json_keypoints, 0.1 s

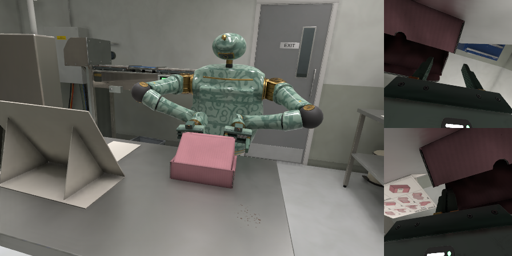R 533 -97 93, 97 -2 -22, 3 100 8, 2. L 499 98 96, 98 5 -21, -6 100 -6, 70. Base. Camera 1331 143 400, -93 -24 -28, -27 96 4
{"right": {"points": [415.8, -95.3, 119.8, 532.4, -108.0, 92.0, 533.1, -86.3, 93.8]}, "left": {"points": [381.5, 92.2, 121.4, 495.9, 142.8, 93.4, 501.5, 53.2, 98.8]}, "base": [0.0, 0.0, 0.000]}

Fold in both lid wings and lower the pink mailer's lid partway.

{"right": {"points": [416.2, -94.6, 119.5, 532.9, -107.0, 92.5, 533.6, -87.1, 94.0]}, "left": {"points": [380.3, 129.1, 131.4, 494.8, 177.9, 101.1, 498.4, 88.1, 103.1]}}
